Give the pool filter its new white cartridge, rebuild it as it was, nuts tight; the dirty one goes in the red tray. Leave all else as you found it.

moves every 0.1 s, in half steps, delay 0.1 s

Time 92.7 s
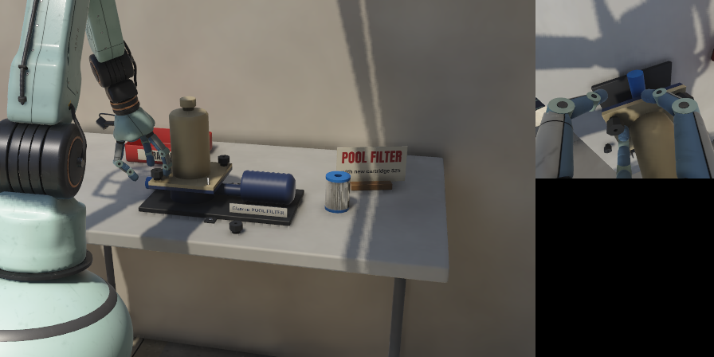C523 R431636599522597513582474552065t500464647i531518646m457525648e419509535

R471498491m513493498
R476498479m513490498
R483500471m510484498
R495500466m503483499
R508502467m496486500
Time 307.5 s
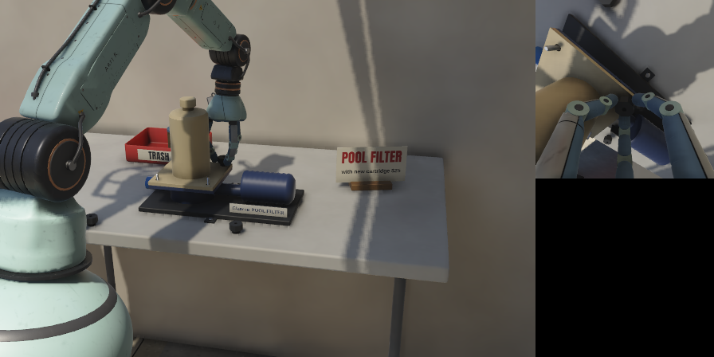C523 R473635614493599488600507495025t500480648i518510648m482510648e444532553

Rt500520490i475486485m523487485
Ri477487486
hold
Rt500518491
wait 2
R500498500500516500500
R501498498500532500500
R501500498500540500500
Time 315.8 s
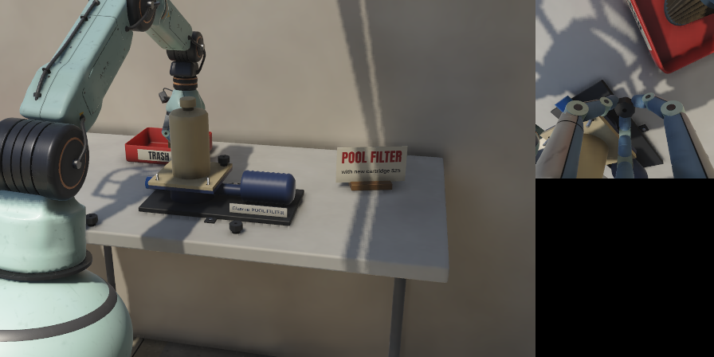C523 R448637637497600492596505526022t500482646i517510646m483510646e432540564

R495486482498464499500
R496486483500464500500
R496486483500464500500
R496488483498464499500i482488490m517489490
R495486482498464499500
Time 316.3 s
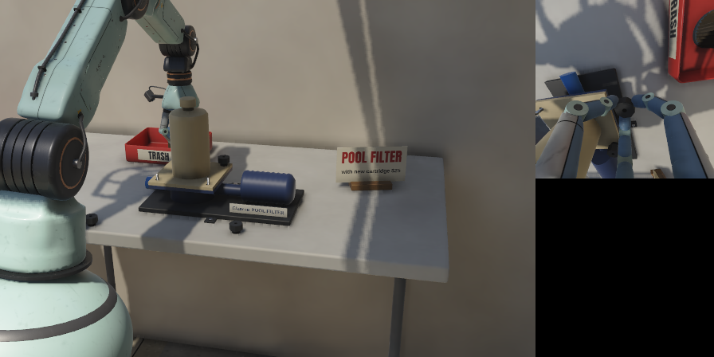C523 R447633632501600492579504561022t500482646i517510646m483510646e430534561

R496488480498464499500
R496488480498464499500
R495488482498464499500
R495488482498464499500
R495488482496464499500
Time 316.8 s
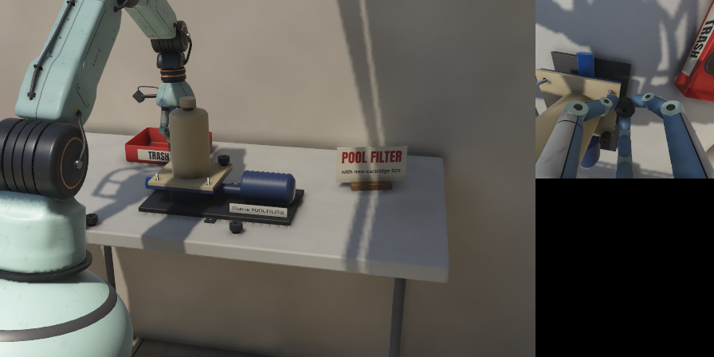C523 R446630627506599492554504584022t500482646i517510646m483510646e428528556

R496488480496464499500
R496490480497464497500
R495490482498466499500
R496490486497472500500
R498494490497480500500
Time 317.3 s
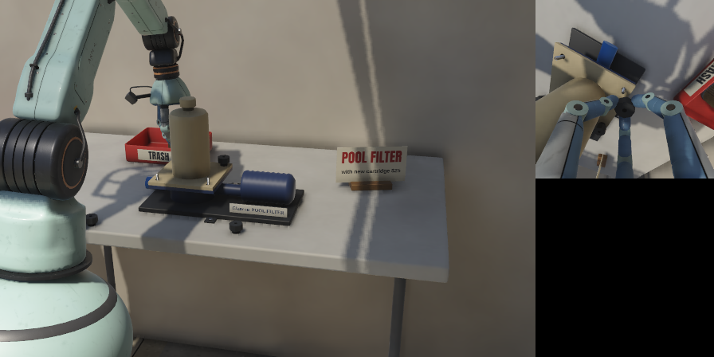C523 R445627622510599492523506597022t500482646i517510646m483510646e426523552

hold
hold
R500500500
Rt500516492i484487490m515487491
hold
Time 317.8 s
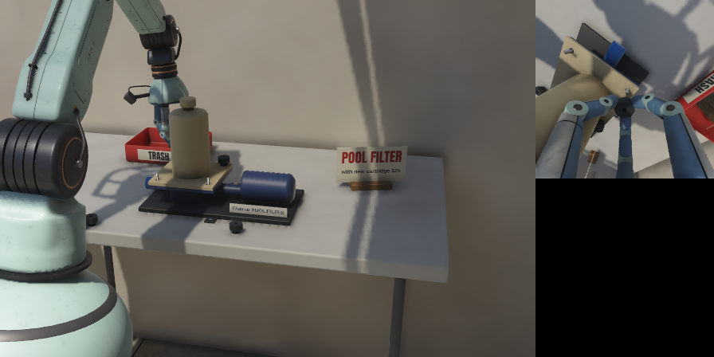C523 R444626620511599491514507599022t500481646i516510646m484510645e426522551

hold
R500516500500500503500
R500530500502500507500
R500526500
R501514498
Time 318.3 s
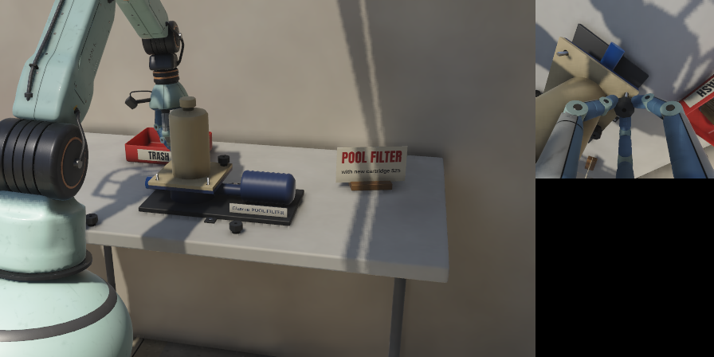C523 R444630620508599492514507599022t500481646i516510646m484510645e426524552

R500510500
R500510500i485486490m515487491
R500508500
R501506498
hold
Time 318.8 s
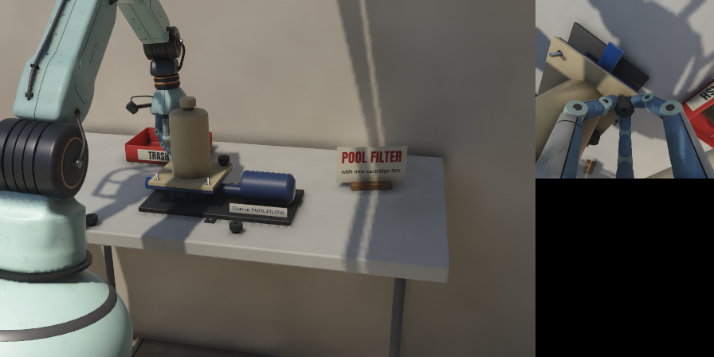C523 R444633620508599492514507599022t500481646i516509646m484510645e427525553

R500502500m513487491
hold
hold
R500504500
R500508500
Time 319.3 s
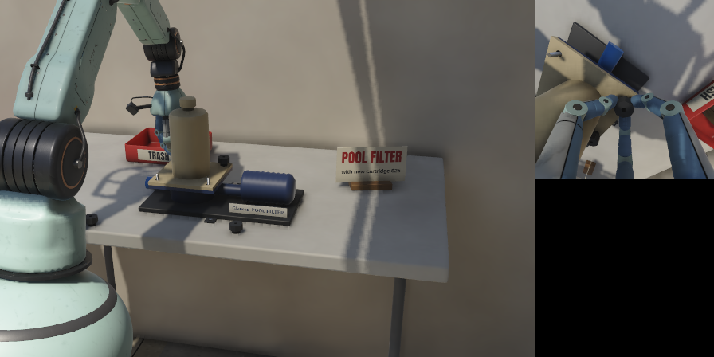C523 R444633620508599492514507599022t500481646i516509645m484510645e427525553

R500510500500510500500
R500506500500524500500
R501504498499532502500i485487490m513486491
R501502498499534502500
R500502500497536500500
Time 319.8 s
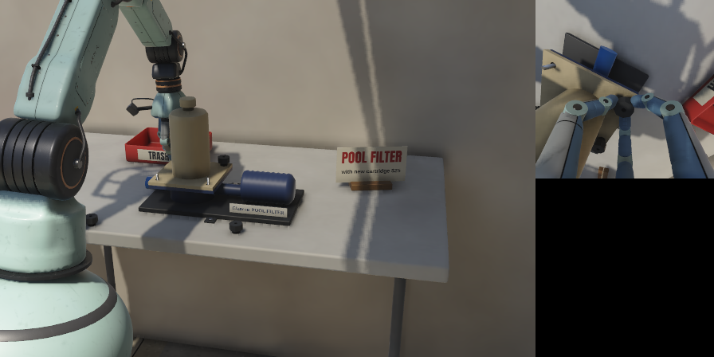C523 R444635620506599491529507596022t500481646i516509645m484510645e427526554

R500502500498538499500
R501502498498538499500i486487491m513486492
R501502498499536502500
R501502498499536502500
R501502498497534500500
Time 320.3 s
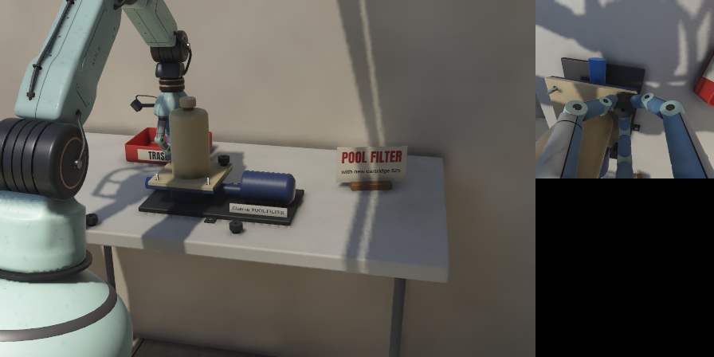C523 R444635620501599488562508578022t500480646i516509645m484509646e428528555

R500502500498522499500
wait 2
R500500500t500514493i490491494m510491494
Rt500505498i497497498m503496498
Rt500499500i501500500m499500500
R498498499499498502500t500497500i503501500m497501500
R498498499496488499500t500495500i504502500m496502500
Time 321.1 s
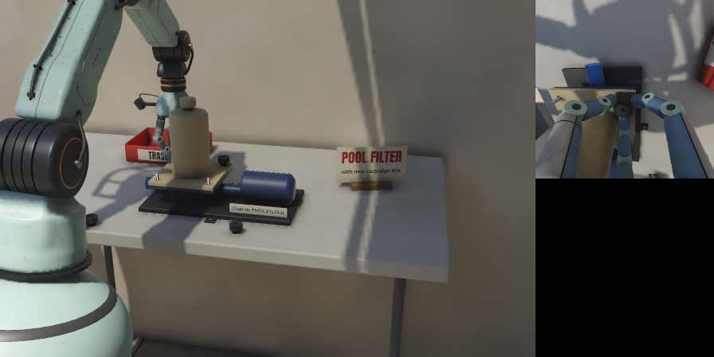C523 R444635621500599488572508569024t500479647i517509645m483509646e429528556

R499498502492478493500t500485500i514508501m486508500
R497498503491474492500t500487500i516509501
R497498500488472492500i510506501m491506501
R497498500488472492500i503502500
R497500503491474492500
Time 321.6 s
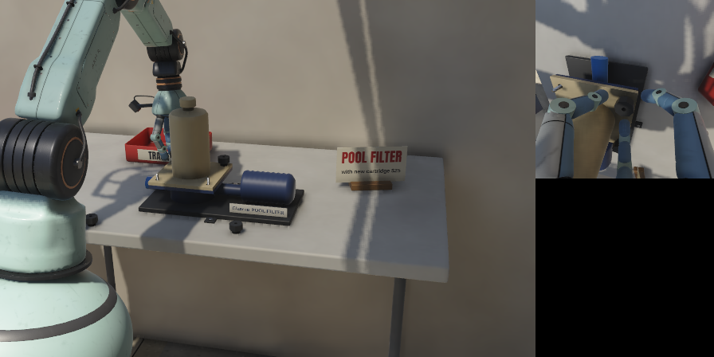C523 R444634620508598481558511581055t500464647i532518646m470517646e427530558

R488504511494484495500
R477506520498494499500
R472508523
R474508520
R487506497
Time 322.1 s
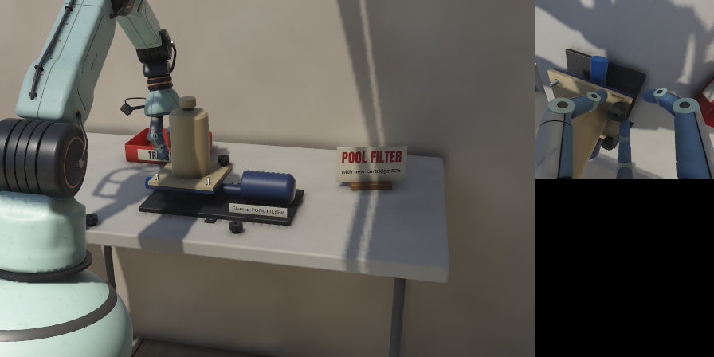C523 R440635624514597478547513587056t500464647i531518646m469518647e424534562

R500502473
R503500463
R499500465
R488500471m500495499
R479500479m502493499
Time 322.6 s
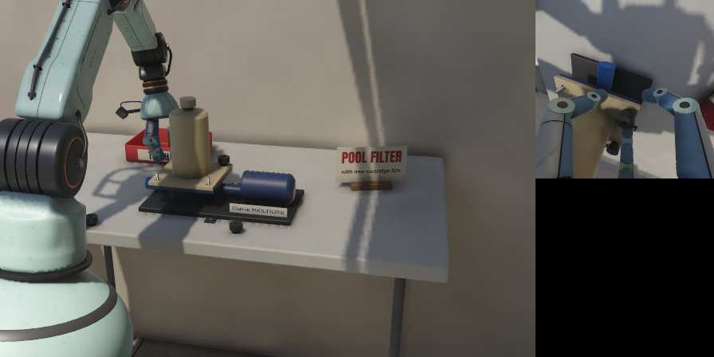C523 R439636620514597479547512587059t500464647i531518646m468524647e423530559

R472500489m504492498
R469500499m506492498
R470500511m509494498
R477500520m509496498
R488500529m511500499
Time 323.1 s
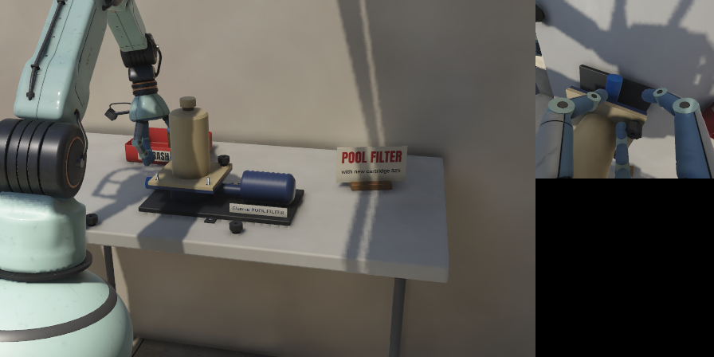C523 R433636616514597478548513587059t500464647i531518646m463515647e421529558

R498502533m509505499
R512504529m505509501
R523504523m501511502
R529504512m497512503
R531506501m492511504
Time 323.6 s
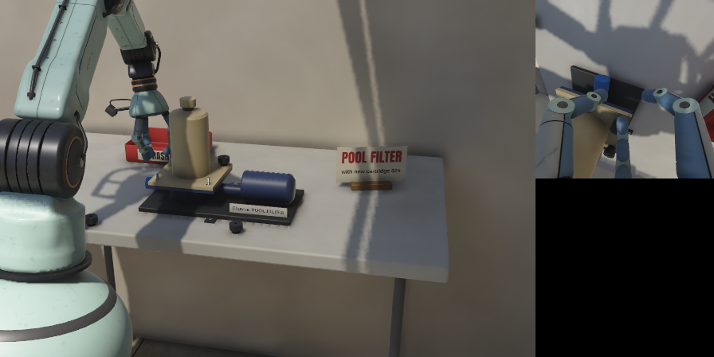C523 R432635623514597478548513587049t500464647i531518646m477509643e420533562

R529504488m489508504
R524500479m490506503
R514500472m488502502
R501502469m490498501
R488500474m493495500
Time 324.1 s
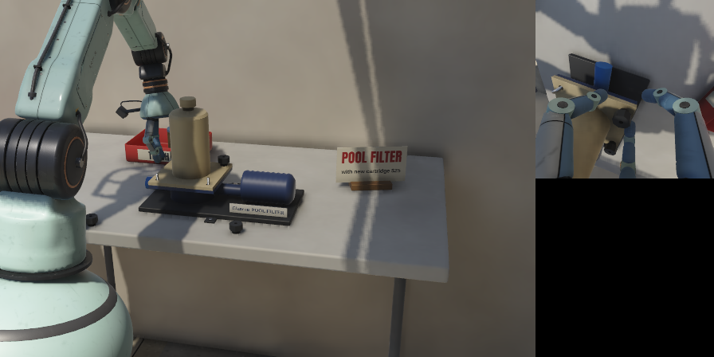C523 R439636620514597479547513587059t500464647i531518646m471527647e423531560

R480500480m499496500
R474500490m501494499
R470500501m504493499
R473500513m507494499
R477500523m511496499
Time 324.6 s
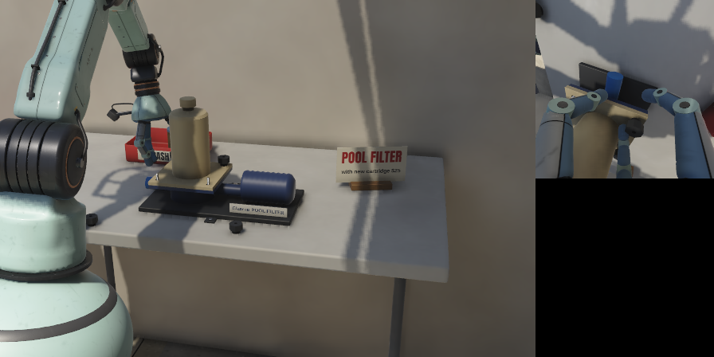C523 R434636616514597478548513587063t500464647i531518646m458520648e421528558

R488500529m514498498
R499500534m516503498
R512502532m513508499
R524504524m506512501
R532506512m500513503
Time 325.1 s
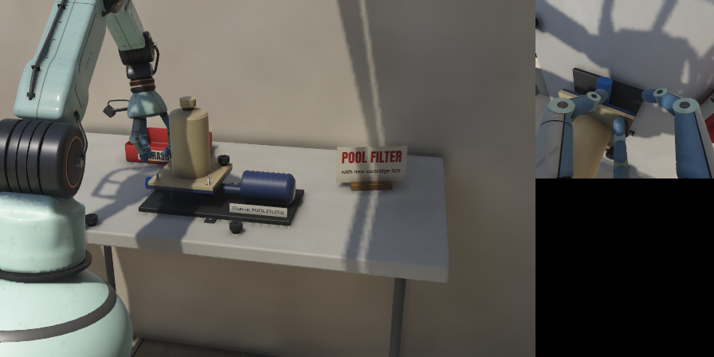C523 R431635622514597478548513587051t500464647i531518646m474507643e420532561

R533506499m495512504
R529504488m491508504
R521500479m491506502
R512500471m488502502
R501500469m489498502
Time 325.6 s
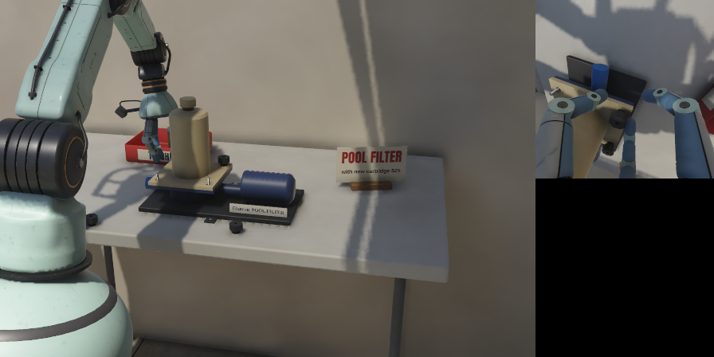C523 R438636622514597479547513587055t500464647i531518646m477525646e423532561

R490500472m492494501
R480500477m496492500
R482500479m501491499
R486500480m504491499
R493500486m505494499
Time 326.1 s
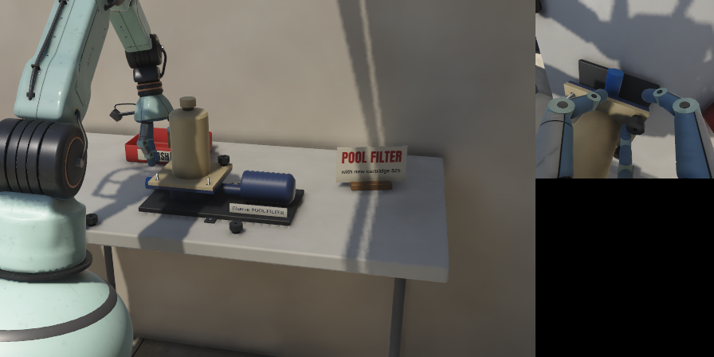C523 R436636616514597479547513587063t500464647i531518646m461525648e422528557

R498500496m504498499
hold
Rm502501500
R499500502
R488500514
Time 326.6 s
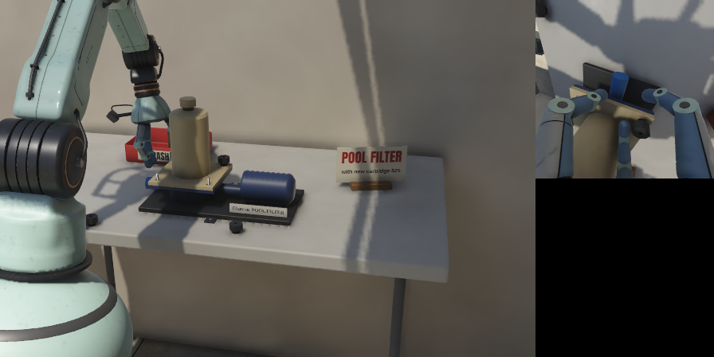C523 R435636613514597478548513587057t500464647i531518646m468518646e422527556

R479500527
R479500530
R485500529m504502500
R496500531
R509502532
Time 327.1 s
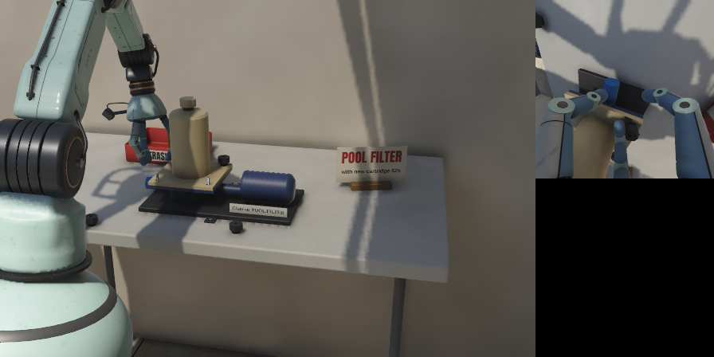C523 R431636618514597478548513587056t500464647i531518646m466509646e420530559

R519504527m500511501
R528506517m497514502
R533506505m493515503
R532504494m490513503
R526502483m490509502
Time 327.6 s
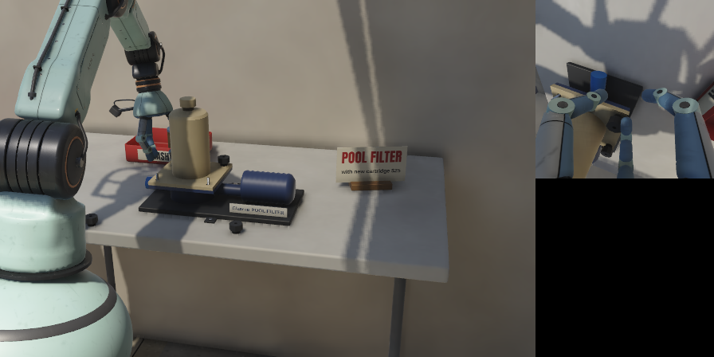C523 R434636624514597478548513587051t500464647i531518646m477516644e421534562

R518500476m492504501
R507500474m498496500
R495500475m501492500
R487500478m503493499
R479500482m504493499
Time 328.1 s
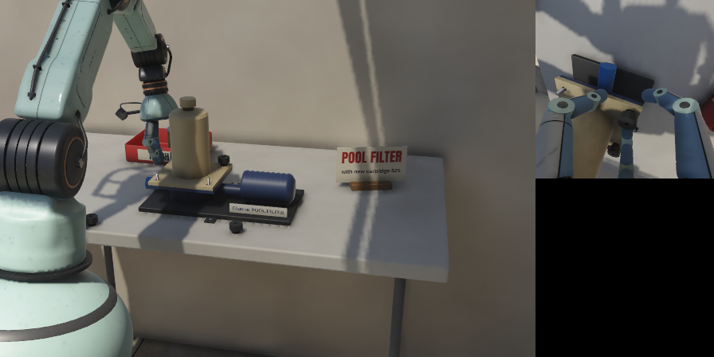C523 R439636618514597479548513587061t500464647i531518646m465525647e423530559

R473500492m506494499
R469500502m507494499
R473500513m509495498
R479500524m510497498
R488500532m510499498
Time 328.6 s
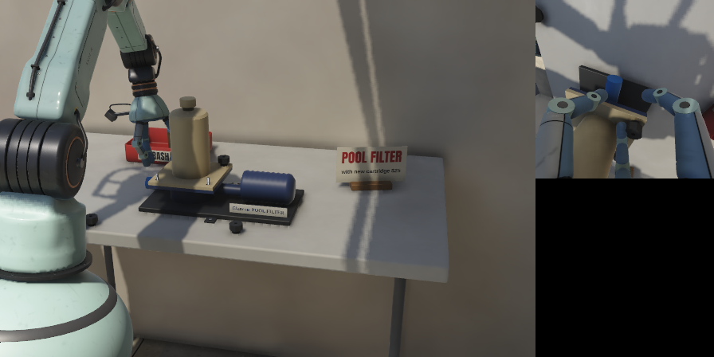C523 R433636616514597478548513587059t500464647i531518646m463514647e421529558

R499502534m509504500
R515504529m504508501
R524504521m501511502
R530506511m496513503
R533506499m492514504
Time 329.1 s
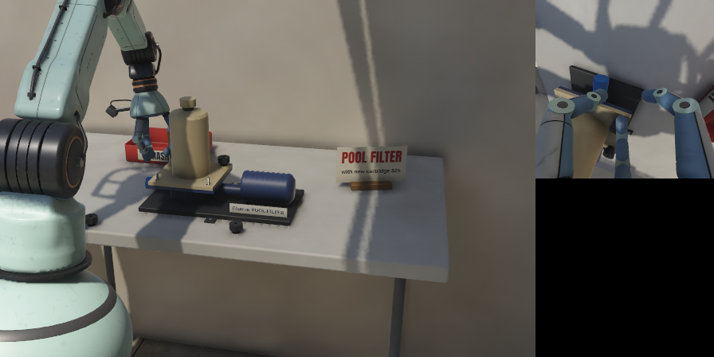C523 R433636623514597478548513587048t500464647i531518646m479509643e420533562

R527504487m488511504
R521500479m489508503
R511500472m490505502
R499502470m492501501
R488500474m496498500
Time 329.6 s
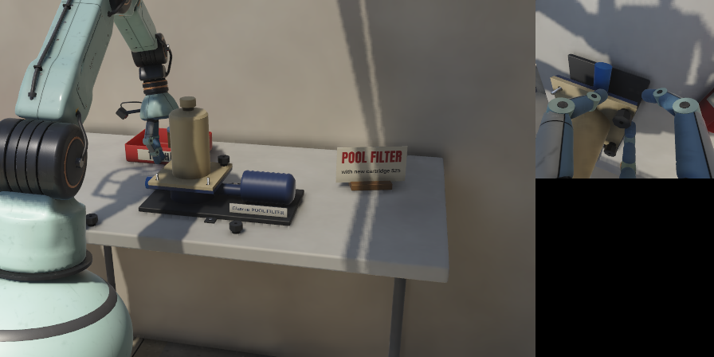C523 R439636621514597479547513587059t500464647i531518646m472527647e423531560

R480500480m499496500
R480500480m502493499
R487498481m505492499
R495500488m506490498
R498500496m504493499
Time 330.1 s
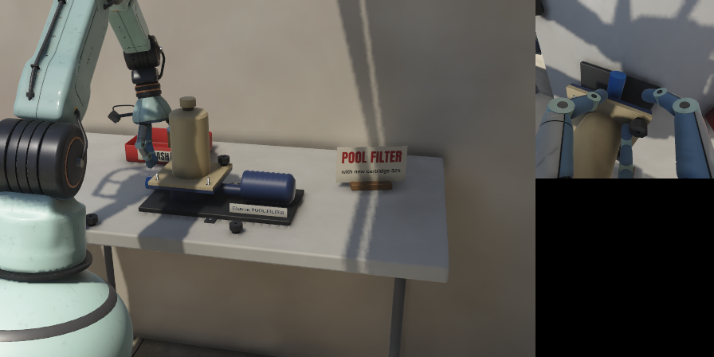C523 R435637614514597478548513587061t500464647i531518646m465524647e422527557

Rm502497500
hold
R496498502
R479494511
R462488525
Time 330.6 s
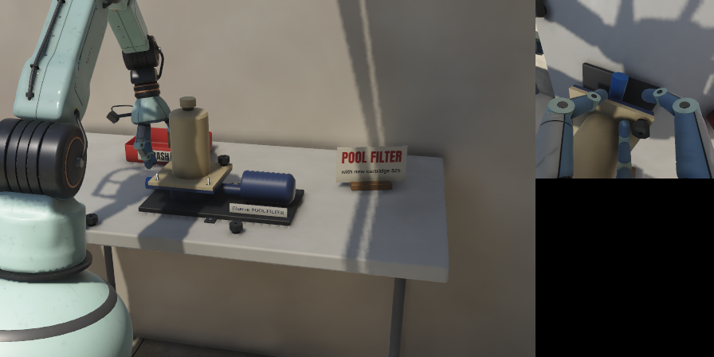C523 R435636613514597478548513587057t500464647i531518646m468518647e422527556

R467492540
R489500552m501501500
R520508547
R539512534
R540510506
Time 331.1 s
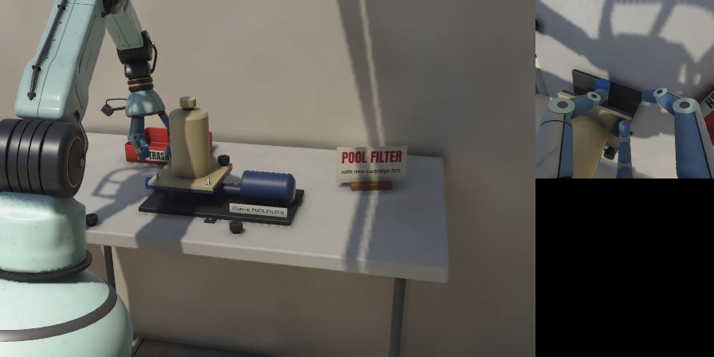C523 R431635624514597478548513587056t500464647i531518646m469518647e419533562

R533504484
R522500474
R517500472
R508500470m496497501
R498500469m497496500
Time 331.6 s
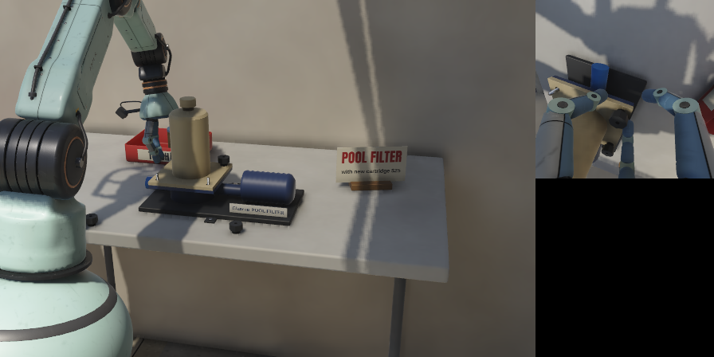C523 R439636622514597479547513587057t500464647i531518646m472523646e423532561

R487500473m499494500
R477500477m501492499
R479500479m503490499
R482498481
R472494499m504497499
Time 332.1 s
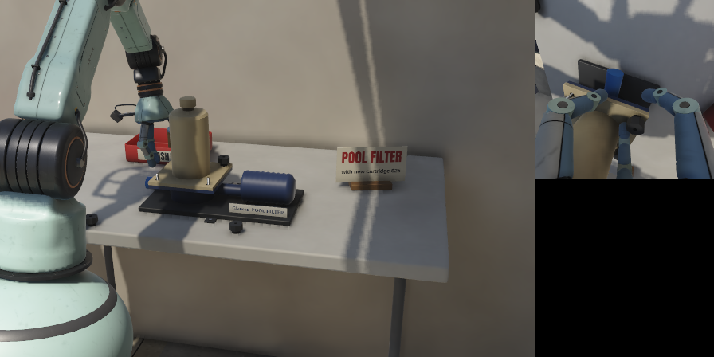C523 R436637615514597478547513587059t500464647i531518646m465518647e422528557

R459488520m502502500
R467492540m501503500
R489498552
R519508548
R538512533
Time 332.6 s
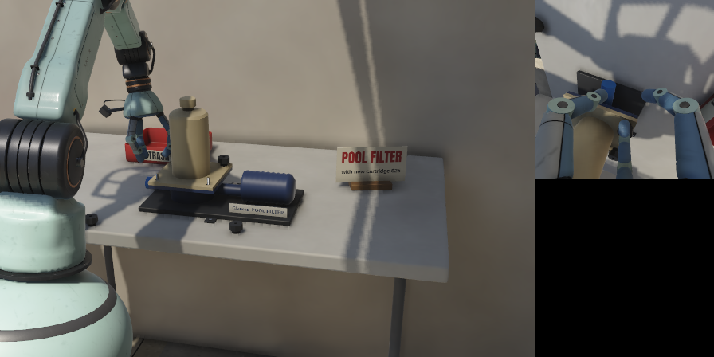C523 R429635620514597478548513587056t500464647i531518646m469517646e419531560

R540510506
R533504484
R524500476
R517500472m496499501
R508500470m495498501
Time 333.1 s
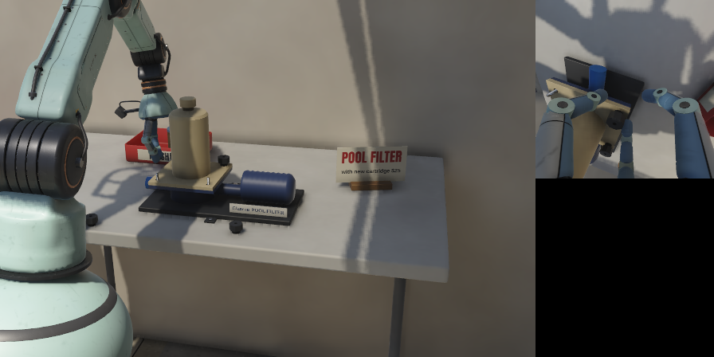C523 R438637623514597479547513587055t500464647i531518646m473521646e423534562

R496500468
R484500473m499494500
R479500479m501492500
R480500480m503491499
R489498479m506492499
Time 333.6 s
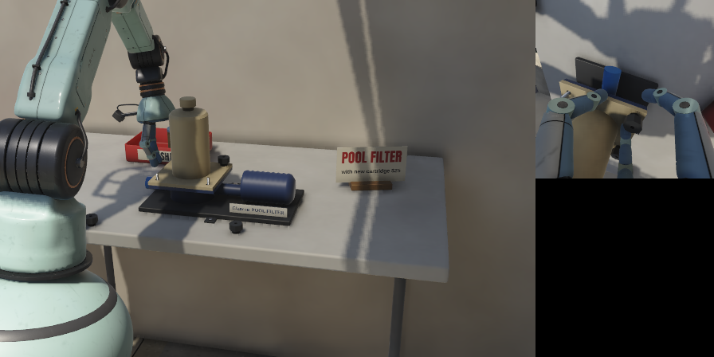C523 R437637616514597478547513587061t500464647i531518646m463522648e422529558

R514500493m504497499
R536500508500498500500m502501500
R533498513502488501500m501503500
R516498512505478504500
R509496511506472505500
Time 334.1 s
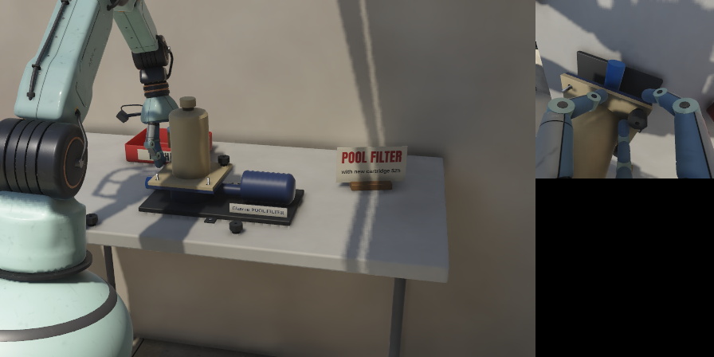C523 R440637615514597479546513588056t500464647i531518646m469516647e424528557

R508496509505470507500t500505500i496498500m504498500
R509496511505470507500
R508496512508470507500t500505500i496498500m504498500
R508496509506470505500t500505500i496498500m504498500
R508496509506474505500t500505500i496498500m504498500
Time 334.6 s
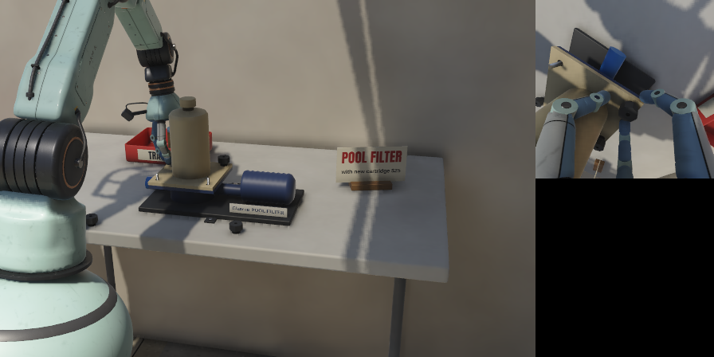C523 R443636618513598487520510597048t500468647i528516646m473516647e425526555

R505498507505484504500t500505500i496498500m504498500
Rt500505500i496498500m504497500
Rt500505500i496498500m504497500
Rt500505500i496498500m504497500
Rt500505500i496498500m504498500
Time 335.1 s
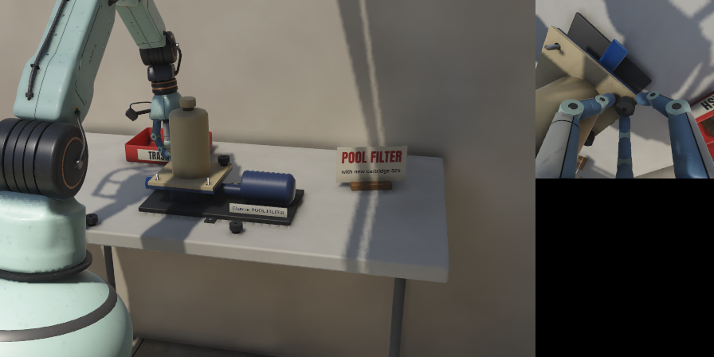C523 R444635620511599493504507600034t500477647i522513646m479512647e426525554

Rt500505500i496497500m505498500
Rt500501500i496497500m505498500
Rt500499500i496497500m501500500
Rt500507497i494497497m507496496
Rt500517492i483490490m518489489
Rt500521490i478488487m523487486
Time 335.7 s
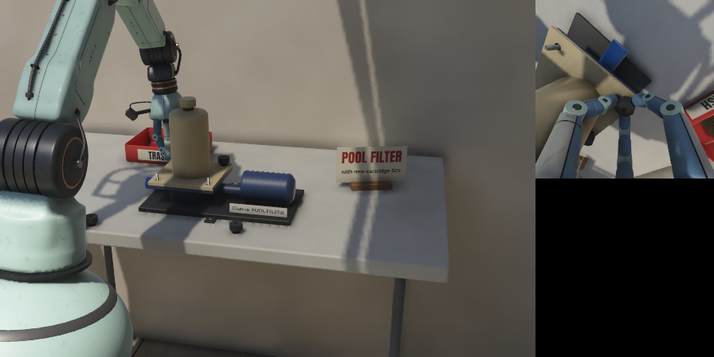C523 R444635620511599493505507600025t500480647i518510647m483510647e426525554

Ri479488487
R499500502500502500500t500518491
R500500503500516500500t500519490i478487486m523487486
R500500503500532500500t500522489i475485484m526486483
R500500503498540499500t500524486i473484481m528484480
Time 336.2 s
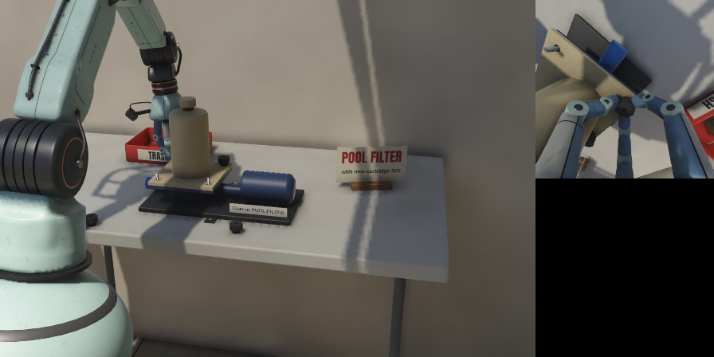C523 R444635620511599492509507599021t500482646i517510646m484509646e426526554

R500500503498540499500t500525486i471483480m529484479
R500500503500540500500
R502500501501540498500
R502500501501540498500
R500500503500540500500
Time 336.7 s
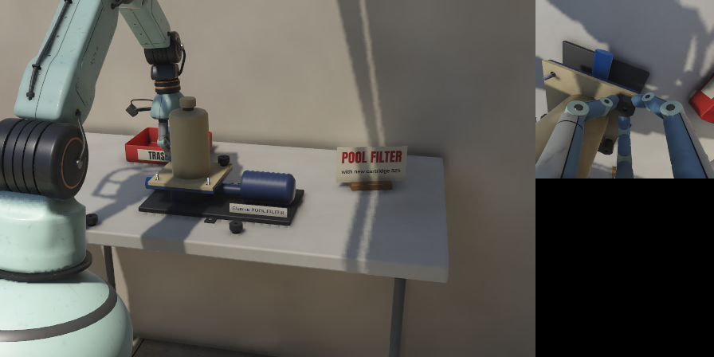C523 R444635620508599488544507589021t500482646i517509646m484508646e427527556

R500500503500540500500
R502500501500540500500
R502500501500540500500
R500500503500538500500
R500500503498524499500
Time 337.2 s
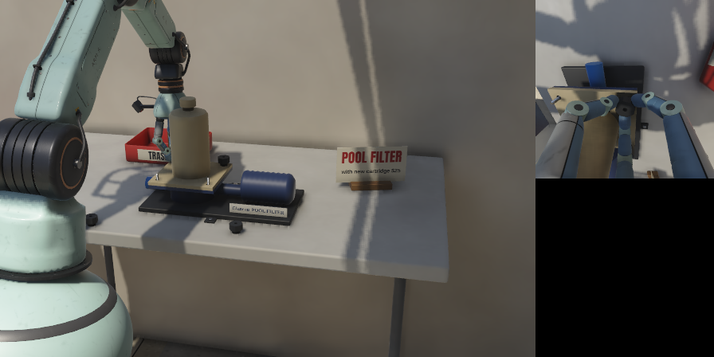C523 R444635620503599487573507568021t500482646i517509646m485509646e428528556

R500500503498510499500
Ri470486480m527482480
hold
Rt500519490i476489486m521486486
R500498503t500507497i491496496m508495496
R500496503t500499500i501500500m499501500
Rt500497500i502501500m497502500
